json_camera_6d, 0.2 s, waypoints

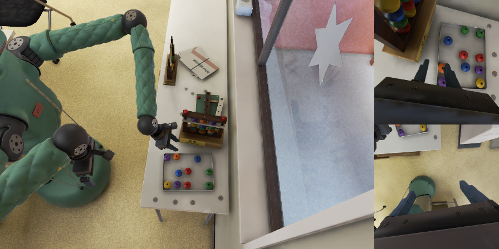R -314 144 871, -3 49 87, 10 87 -49, 110. L -54 98 1248, 54 46 70, -10 87 -49, 38. Base. Camera 1221, 3 -49 -87
{"right": {"position": [-0.314, 0.144, 0.871], "rotation": [0.995, -0.072, 0.074, 0.099, 0.867, -0.488], "gripper": 0.110}, "left": {"position": [-0.054, 0.098, 1.248], "rotation": [0.835, -0.198, -0.514, -0.097, 0.865, -0.492], "gripper": 0.038}, "base": [0.000, 0.000, 0.000]}

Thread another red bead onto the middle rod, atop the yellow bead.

{"right": {"position": [-0.314, 0.143, 0.872], "rotation": [0.995, -0.073, 0.073, 0.099, 0.867, -0.488], "gripper": 0.110}, "left": {"position": [-0.010, 0.182, 1.216], "rotation": [0.827, -0.187, -0.530, -0.122, 0.861, -0.494], "gripper": 0.038}, "base": [0.000, 0.000, 0.000]}
